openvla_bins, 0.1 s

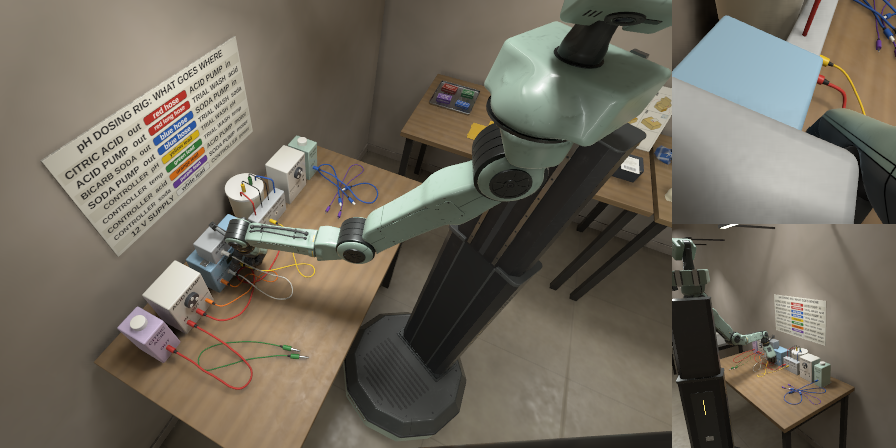R -327 144 1246, -42 74 53, 48 -32 82, 13, tips 22 33 129, 23 78 130, 8 53 87, -13 49 78. Base. Camera 1976, 3 -62 -78

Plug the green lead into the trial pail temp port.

128 128 128 128 128 128 27 128 128 128 128 128 128 128 128 128 128 128 128 128 128 128
